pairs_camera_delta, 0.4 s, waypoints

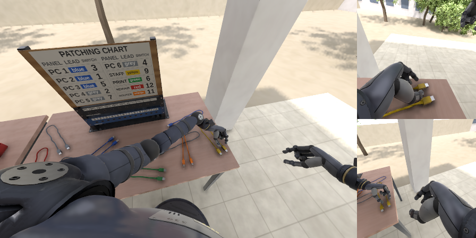R 443 153 485, -58 28 77, 45 -68 58, 17, tips 15 25 124, 15 69 126, 6 43 74, -10 40 66, -22 39 60. L 260 143 697, 31 94 15, -89 34 -29, 17, tips 15 -24 124, 15 -69 126, 6 -44 74, -10 -40 66, -22 -39 60. Base. Head 18 50. Camera 1461, 0 -65 -76

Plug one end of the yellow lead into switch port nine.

R: position x=+1 y=+0 z=+0 rotation rx=+0.2 ry=+0.2 rz=-0.3 thumb thumb_x=+0 thumb_y=+0 thumb_z=+0 index index_x=+0 index_y=+0 index_z=+0 middle middle_x=+0 middle_y=+0 middle_z=+0 ring ring_x=+0 ring_y=+0 ring_z=+0 little little_x=+1 little_y=-1 little_z=+0 | L: position x=+12 y=+25 z=+17 rotation rx=+0.0 ry=-0.3 rz=-0.4 grip=-1 thumb thumb_x=+0 thumb_y=+0 thumb_z=+0 index index_x=+0 index_y=-1 index_z=+0 middle middle_x=+0 middle_y=+0 middle_z=+0 ring ring_x=+0 ring_y=+0 ring_z=-1 little little_x=+0 little_y=+0 little_z=+0 | base forward=+0 left=+0 turn_left=+0.0
